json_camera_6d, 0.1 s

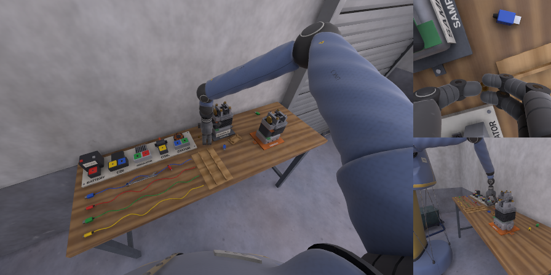R -1 21 999, 0 67 74, 5 74 -67, 0, tips 0 -12 158, 15 9 160, -15 8 160. Base. Head -4 47. Camera 793, 0 -67 -74
{"arm": {"position": [-0.001, 0.021, 0.999], "rotation": [0.999, -0.039, 0.036, 0.053, 0.742, -0.668], "gripper": 0.000, "thumb": [0.000, -0.012, 0.158], "index": [0.015, 0.009, 0.160], "middle": [-0.015, 0.008, 0.160]}, "base": [0.000, 0.000, 0.000], "head": [-0.063, 0.828]}

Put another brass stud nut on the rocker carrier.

{"arm": {"position": [0.039, 0.017, 0.967], "rotation": [0.963, -0.196, 0.182, 0.268, 0.709, -0.652], "gripper": 0.000, "thumb": [0.000, -0.010, 0.157], "index": [0.015, 0.006, 0.158], "middle": [-0.015, 0.006, 0.159]}, "base": [0.000, 0.000, 0.000], "head": [-0.060, 0.828]}
